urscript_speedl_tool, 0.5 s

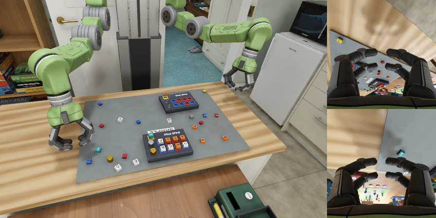R -260 478 393, 13 96 -25, 89 0 45, 17, tips 18 -16 131, 18 16 130, -18 16 130, -18 -16 130. L 342 447 717, -17 97 -17, 70 0 -72, 17, tips 18 17 131, 18 -16 130, -18 -16 130, -18 16 130. Base. Camera 546, 3 63 78, 100 -4 0

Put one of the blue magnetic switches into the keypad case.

speedl(in_tool([-0.078, 0.034, 0.095, 0.14, -0.04, 0.46]), a=5) # right
rq_move(221) # right
set_thumb([0.000, 0.000, 0.000]) # right
set_index([0.000, 0.000, 0.000]) # right
set_middle([0.000, 0.000, 0.000]) # right
set_ring([0.000, 0.000, 0.000]) # right
speedl(in_tool([0.000, 0.000, 0.000, 0.00, 0.00, 0.00]), a=5) # left
rq_move(220) # left
set_thumb([0.000, 0.000, 0.000]) # left
set_index([0.000, 0.000, 0.000]) # left
set_middle([0.000, 0.000, 0.000]) # left
set_ring([0.000, 0.000, 0.000]) # left
set_base([0.000, 0.000, 0.000])
